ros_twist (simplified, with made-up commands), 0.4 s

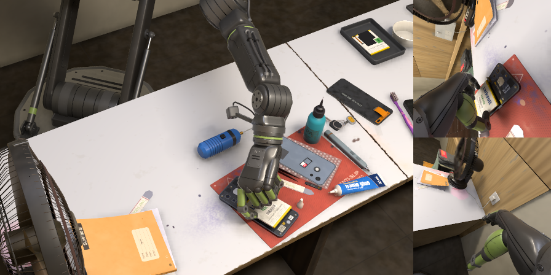R 425 28 303, 0 0 -100, 100 0 0, 96, tips 15 -12 123, 21 106 124, 4 106 125, -13 107 122, -28 104 102. L 580 647 18, 18 45 -88, -92 40 1, 37, tips 13 -11 112, 15 -82 111, 6 -45 63, -10 -43 56, -22 -42 51. Camera 1325 641 1065, -65 -11 -76, -24 97 6

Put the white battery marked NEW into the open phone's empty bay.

right_twist: {linear: {x: 0.000, y: 0.000, z: 0.000}, angular: {x: 0.00, y: 0.00, z: 0.00}}
right_gripper: {position: 0.096}
right_thumb: {thumb_x: 0.000, thumb_y: 0.000, thumb_z: 0.000}
right_index: {index_x: 0.000, index_y: 0.000, index_z: 0.000}
right_middle: {middle_x: 0.000, middle_y: 0.000, middle_z: 0.000}
right_ring: {ring_x: 0.000, ring_y: 0.000, ring_z: 0.000}
right_little: {little_x: 0.000, little_y: 0.000, little_z: 0.000}
left_twist: {linear: {x: -0.002, y: -0.004, z: -0.010}, angular: {x: -0.11, y: 0.04, z: 0.00}}
left_gripper: {position: 0.022}
left_thumb: {thumb_x: 0.000, thumb_y: 0.000, thumb_z: 0.000}
left_index: {index_x: 0.000, index_y: 0.000, index_z: 0.000}
left_middle: {middle_x: 0.000, middle_y: 0.000, middle_z: 0.000}
left_ring: {ring_x: 0.000, ring_y: 0.000, ring_z: 0.000}
left_little: {little_x: 0.000, little_y: 0.000, little_z: 0.000}
